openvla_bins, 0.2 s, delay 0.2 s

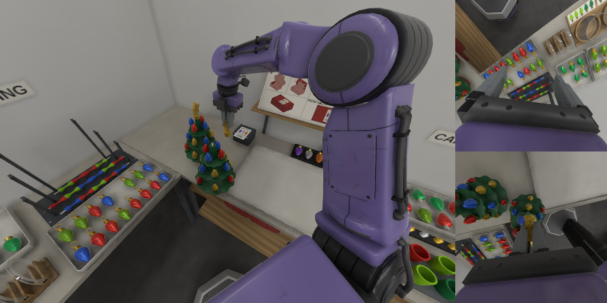R 1 -109 588, 0 70 72, 83 40 -39, 12. L -553 122 281, 0 70 72, -96 20 -19, 94. Base. Head -28 46. Camera 711, 0 -69 -72

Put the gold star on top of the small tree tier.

115 134 124 129 108 107 0 128 128 128 128 128 128 255 128 128 128 128 128
